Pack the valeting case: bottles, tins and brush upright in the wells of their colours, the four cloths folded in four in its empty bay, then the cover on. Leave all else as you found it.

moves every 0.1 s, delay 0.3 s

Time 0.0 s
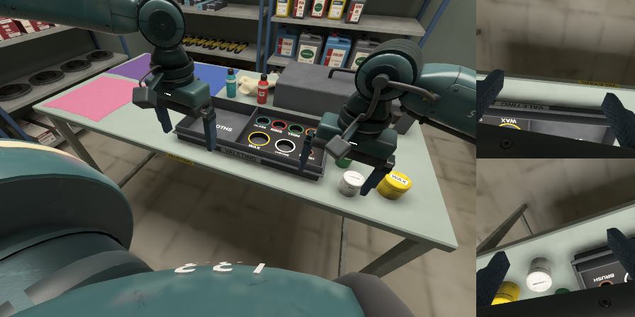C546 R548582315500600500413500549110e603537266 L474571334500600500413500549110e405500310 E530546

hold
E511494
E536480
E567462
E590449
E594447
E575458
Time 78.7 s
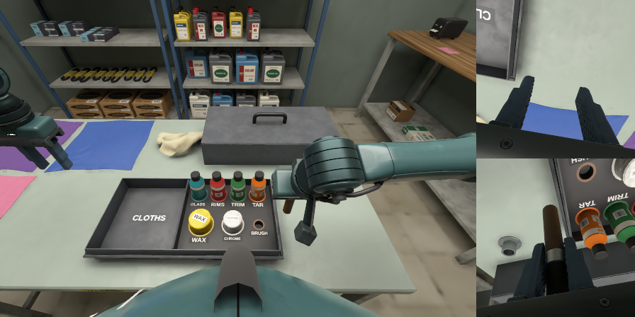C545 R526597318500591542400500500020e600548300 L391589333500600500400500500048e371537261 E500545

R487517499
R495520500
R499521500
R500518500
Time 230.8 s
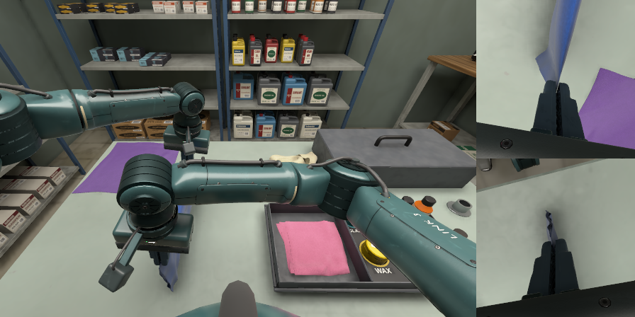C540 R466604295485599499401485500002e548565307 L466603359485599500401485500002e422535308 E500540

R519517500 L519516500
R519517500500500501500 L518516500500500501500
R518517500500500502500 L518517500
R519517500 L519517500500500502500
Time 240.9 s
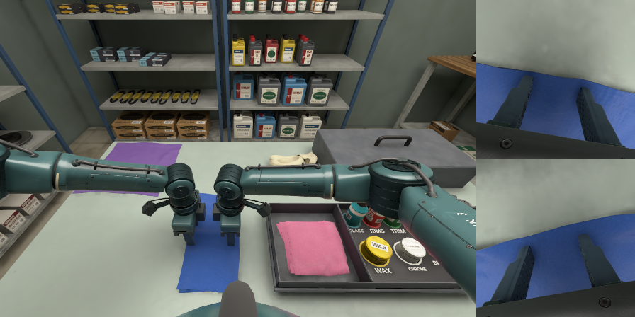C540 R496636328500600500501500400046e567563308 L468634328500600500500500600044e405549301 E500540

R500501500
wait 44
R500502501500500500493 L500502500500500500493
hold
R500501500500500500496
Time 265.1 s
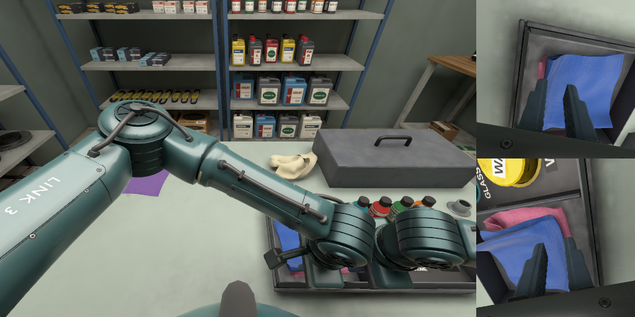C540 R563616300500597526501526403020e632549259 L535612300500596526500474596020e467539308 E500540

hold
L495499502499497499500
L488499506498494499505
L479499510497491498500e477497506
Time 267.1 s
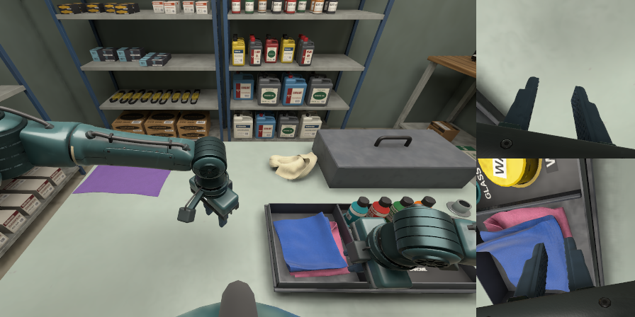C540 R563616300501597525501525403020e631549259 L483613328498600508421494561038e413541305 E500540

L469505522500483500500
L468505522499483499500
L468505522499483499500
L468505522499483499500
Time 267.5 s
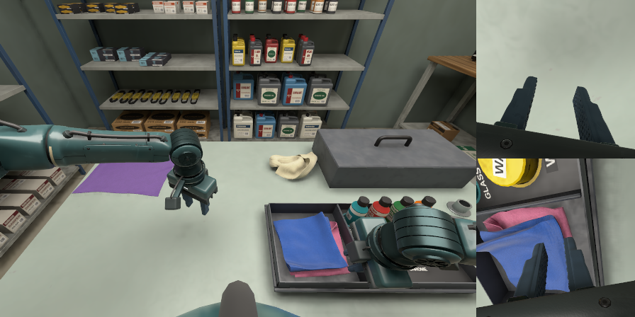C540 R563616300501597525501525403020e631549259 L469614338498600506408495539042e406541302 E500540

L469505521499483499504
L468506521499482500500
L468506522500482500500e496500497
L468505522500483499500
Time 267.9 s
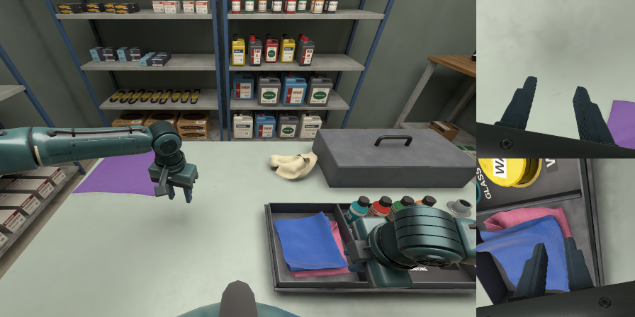C540 R563616300501597525501525403020e631549259 L456617347499600503401498514046e401543298 E500540

L469505522500483499500
L469505521499483500500
L469504521499483500504
L470505521500484499500
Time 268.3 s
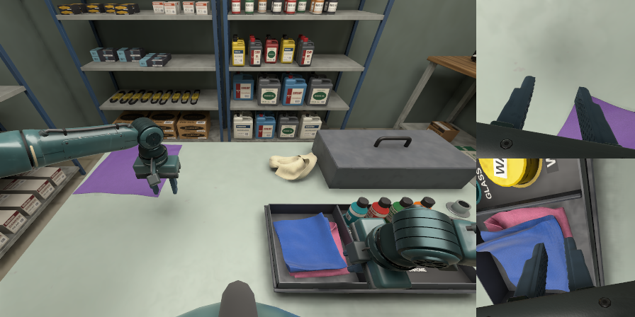C540 R563617301501597525501525403020e631549259 L442620357499600502401499487046e399545297 E500540

L472506520500485499500
L478507516500488500500
L484508511500493500500
L489511508500497500500
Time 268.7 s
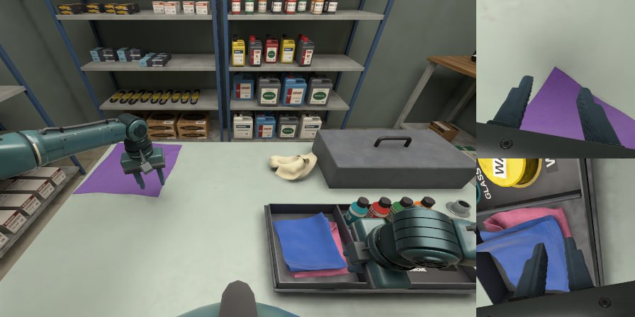C540 R563617300501597525501525403020e631549259 L429622366500600500407500463050e401548298 E500540

L490513507
L492513506
L494511505
L497506503
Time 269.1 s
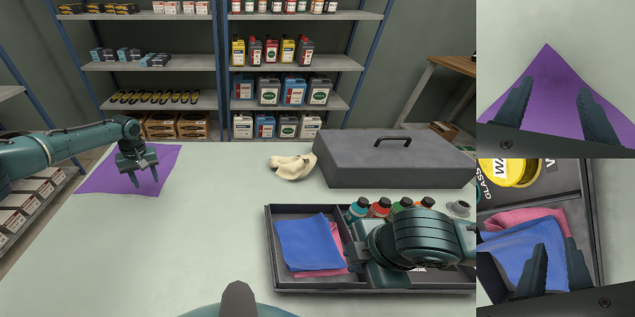C540 R563617300501597525501525403020e631549259 L423627370500600500410500457050e404552300 E500540

hold
L500500500
hold
L499501500
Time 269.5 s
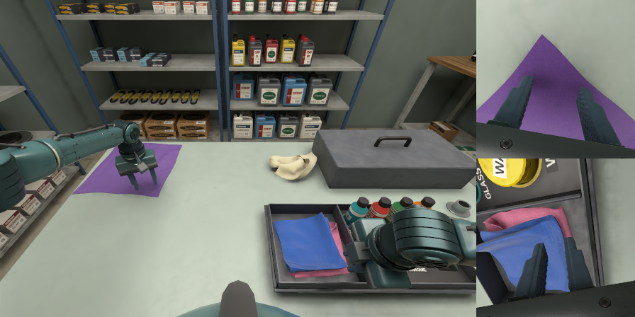C540 R563617300501597525501525403020e631549259 L421630371500600500410500457050e406554300 E500540

L500504502
L501507504
L501508505500500501500
L500508504
L500507502
L500506501
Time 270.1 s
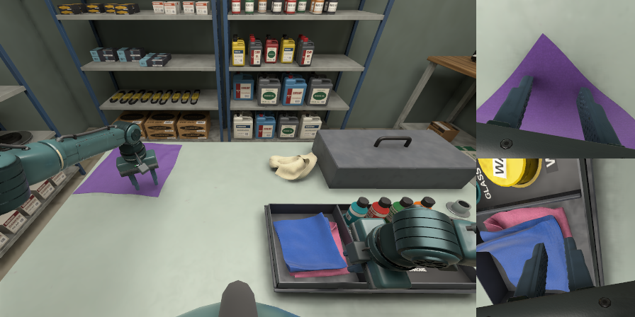C540 R563617300501597525501525403020e631549259 L421632372500600500410500457050e409555302 E500540

L500505500
L500504500
hold
hold
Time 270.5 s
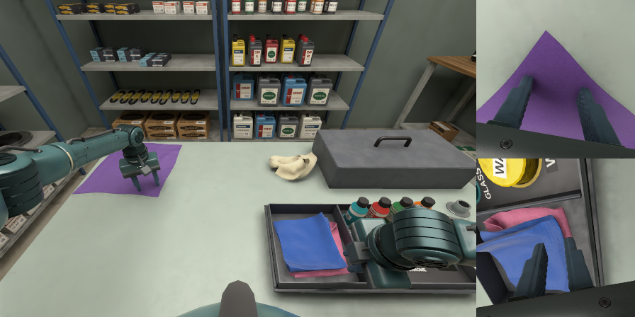C540 R563617300501597525501525403020e631549259 L422635373500600500410500457050e411557302 E500540

L504504495
L509504490
L513504486499500500500e488494495
L515504484
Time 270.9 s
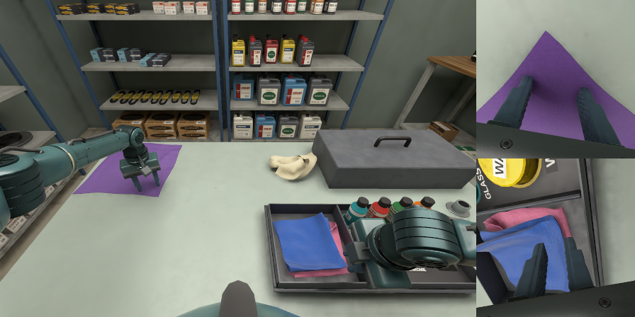C540 R563617301501597525501525403020e631549259 L422635373500600501410500457050e410557302 E500540

L516504483
L516504483
L516504484
L516504484499499500500
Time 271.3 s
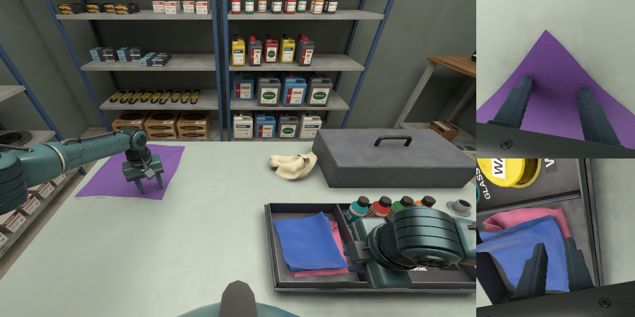C540 R563616300500597525501525403020e631549259 L428634368500600501410501457050e405554300 E500540

L516504483
L516503483
L516503483
L516503483
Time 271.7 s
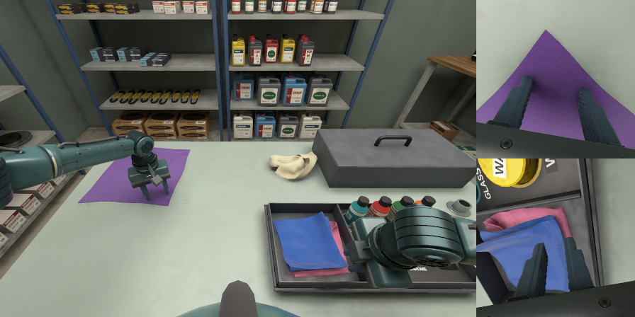C540 R563616301501597525501525403020e631549259 L434634362500600501410501456050e402553298 E500540

L516503483
L516503484e500498500
L516503484e501496501
L516503484
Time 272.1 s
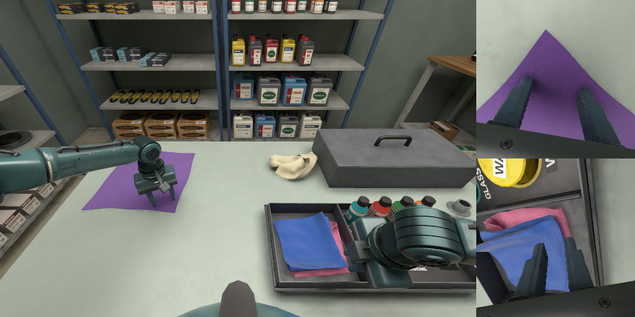C540 R563616301501597525501525403020e631549259 L441634355500600500410500456050e401552297 E500540

L513503486500499500500
L510503488
L505503493
L502503497
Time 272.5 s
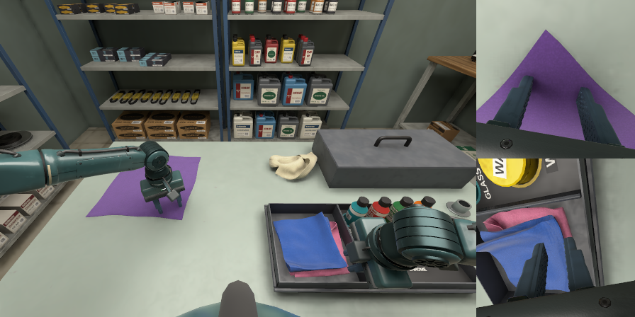C540 R563617301501597525501525403020e631549259 L448635349500600500410500456050e401551298 E500540

hold
hold
L504503494
L509503490
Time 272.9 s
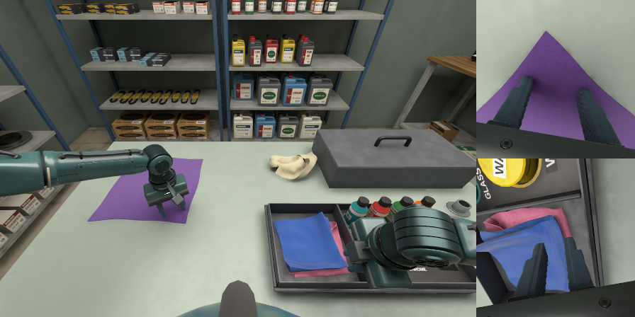C540 R563616301501597525501525403020e631549259 L450635347500600501411500455050e401551298 E500540

L514503485
L518503482
L519503481
L519503480
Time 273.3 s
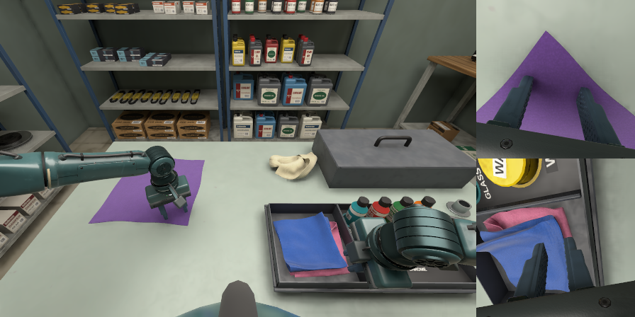C540 R563616301501597525501525403020e631549259 L453635344500600501411500455050e401551298 E500540

L519503480
L519503480499499500500e508500505
L519503480
L520503481
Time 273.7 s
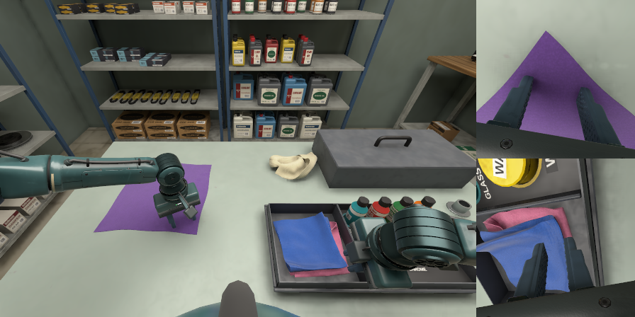C540 R563616301501597525501525403020e631549259 L462635336500600501411500455050e403552299 E500540

L519503481
L519503480
L520503480
L519503481
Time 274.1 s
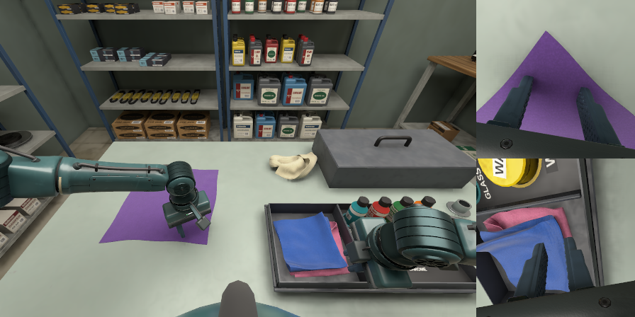C540 R563616301501597525501525403020e631549259 L470635329500600501411500454050e406552301 E500540

L519503480
L519503480e514503506
L519503480e514502506
L519503481499499500500
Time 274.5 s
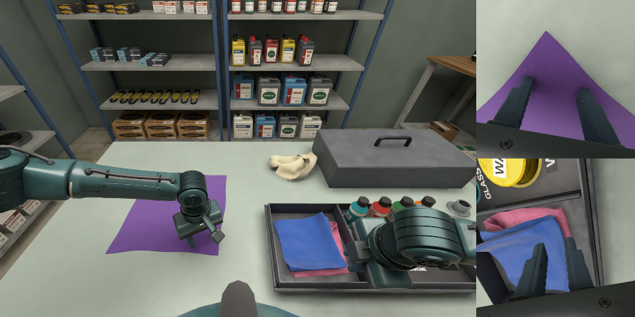C540 R563616301501597525501525403020e631549259 L478635321500600500411500454050e410554302 E500540

L519503481
L519503480
L519503480
L519503481
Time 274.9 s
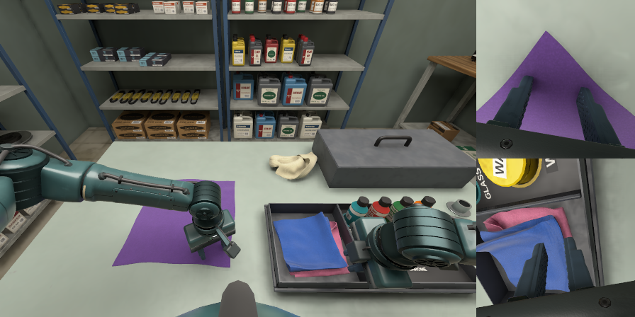C540 R563616301501597525501525403020e631549259 L486635314500600500411500454050e416555305 E500540

L519503481
L519503480500500500500
L519503480e520504504
L518503481
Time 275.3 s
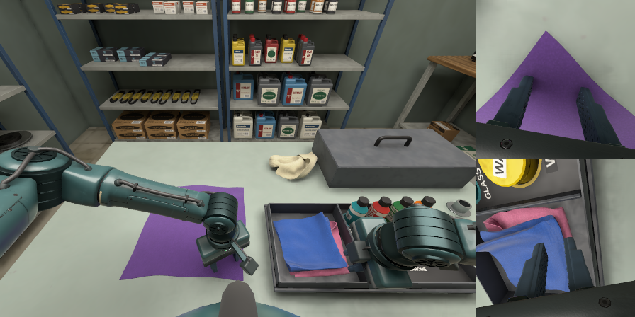C540 R563616301501597525501525403020e631549259 L494635306500600500411500454050e423557307 E500540

L514503486
L509503490499499500500
L505503495
L502503497
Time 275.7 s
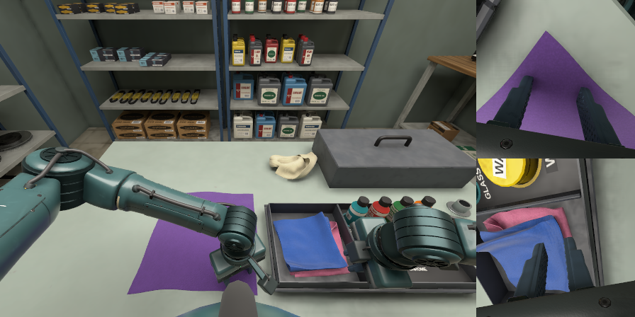C540 R563616300501597525501525403020e631549259 L502635299500600500411500454050e431559308 E500540

L500503499500500500500
L499503499
R499500500500501500500 L499502499
R496499501499503501500 L499496500500501500500
R492497502498504501500 L499488503500503500500
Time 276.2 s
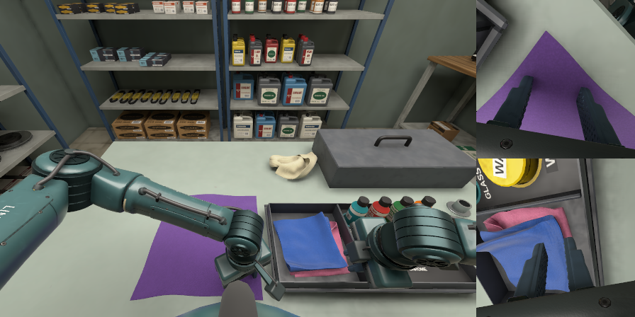C540 R563616301501597525501525403020e631549259 L503635298500600500412500453050e432559308 E500540

R489495502497506502500e494499516 L497481510500504500500
R487494503497508502503 L494479517500506500500
R486494503496509502500 L489485528500508500500
R485494503496509502503 L484493537500509500500
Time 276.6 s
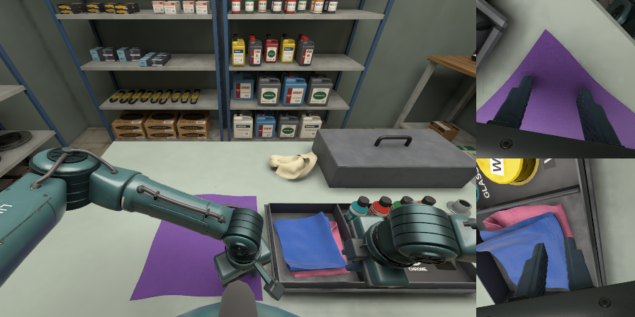C540 R561615301501597524497524403020e630549264 L503631299500600500410500456050e431556309 E500540

R485495502496509502500 L483497542500510500500
R485496501496508502500 L482498542500510500500e488492498
R484497501496509502500 L482498542500510501500e491490499
R481497500497510502504 L482497543501510501500
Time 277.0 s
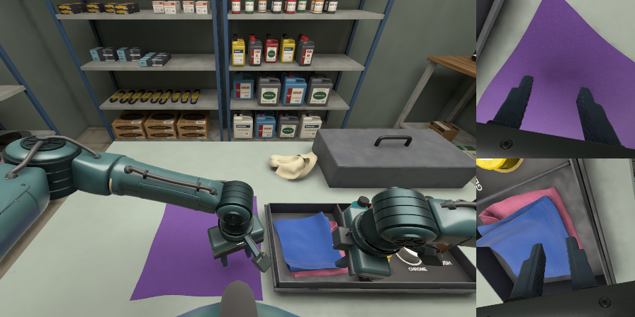C540 R555613302500598518483518403025e625550272 L498626311500600500406500467050e424552308 E500540

R477498499497513501500 L482497543501510500500
R472499498497515501503 L482497542500510500500
R470501497497516502500 L483498541500509501500
R470502496497516502500 L484498540500509501500
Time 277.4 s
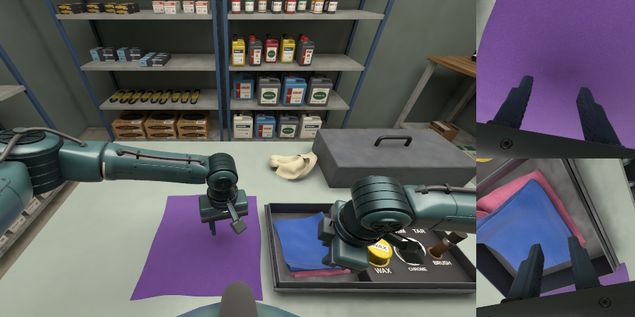C540 R547611302500599513468512406029e619552282 L490624330500600500402500481050e421549307 E500540

R470501496496516501500e471507525 L486500534500508500500
R469501496496516501505e471507523 L489503526501507500500
R469501496497517502500e471509519 L492506520
R470502496497517502503e471508517 L494508516
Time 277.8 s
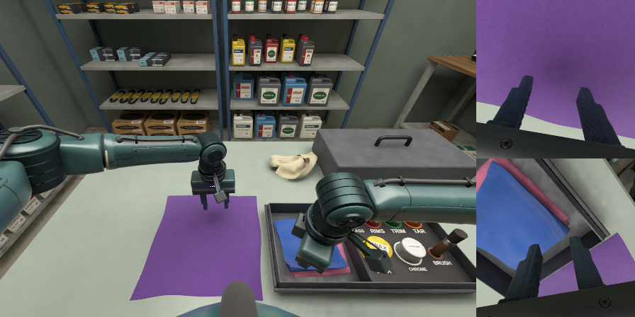C540 R534611301501600508447508416032e607556293 L482623347500600499400500495050e422549308 E500540

R470503496497516502500e470508515 L496509513
R470503496497516501500e471510513 L496511512
R470505496497516501500 L496511511
R470506497499517501504 L497509509
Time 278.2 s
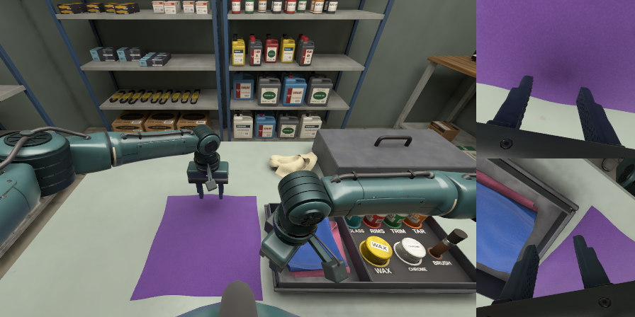C540 R521612299501600503427503431040e594559301 L479626356500600500400500499050e425552308 E500540

R470508497500517501500 L498505505
R470509497500517501500
R470510496500516501500
R470510497500516500504
